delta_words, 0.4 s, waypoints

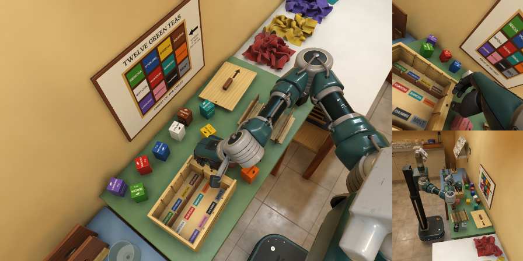R -31 762 350, -1 100 2, -81 -2 58, 15, tips 15 32 125, 24 62 126, 6 62 126, -10 40 66, -22 39 59. Base. Camera 887, -8 85 53, 100 9 0

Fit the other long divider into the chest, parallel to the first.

R right 126 down 1 away 110 tipaway 0 open 1t500500500i500500500m499500500r500500500l500500499 B500500500
